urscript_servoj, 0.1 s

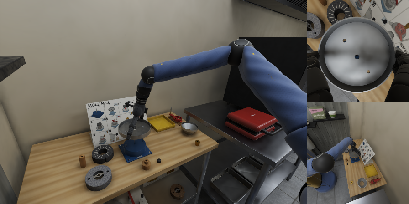R joints 122 21 -121 97 -56 22 -151, 836 -15 173, 12 16 -98, 76 -65 -1, 152, tips 0 -112 163, 15 106 168, -15 107 167. Torso joints 623. Base. Camera 147 287 666, 78 -49 -39, -51 -86 5
servoj([2.1279, 0.3694, -2.1179, 1.6982, -0.9716, 0.3837, -2.6323])
rq_move(0)
set_thumb([0.000, -0.112, 0.163])
set_index([0.015, 0.106, 0.168])
set_middle([-0.015, 0.107, 0.167])
set_torso([0.623])
set_base([0.000, 0.000, 0.0000])

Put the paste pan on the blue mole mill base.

servoj([2.1293, 0.3682, -2.1193, 1.7006, -0.9724, 0.3783, -2.6325])
set_thumb([0.000, -0.091, 0.174])
set_index([0.015, 0.089, 0.176])
set_middle([-0.015, 0.091, 0.174])
